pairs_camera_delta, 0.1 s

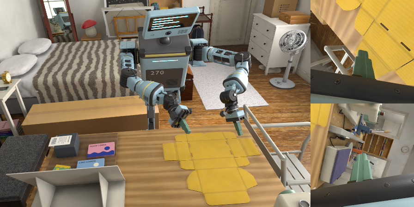R 151 127 1134, 36 65 -67, 46 -75 -48, 0. L 461 161 1323, 30 95 -2, -33 13 94, 0. Base. Camera 1767, -3 -84 -54

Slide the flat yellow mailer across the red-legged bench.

R: position x=-25 y=+47 z=+30 rotation rx=+15.2 ry=+13.7 rz=-0.1 | L: position x=+13 y=+20 z=-12 rotation rx=-1.6 ry=+7.0 rz=+1.1 grip=+1 | base forward=+0 left=+0 turn_left=+0.0
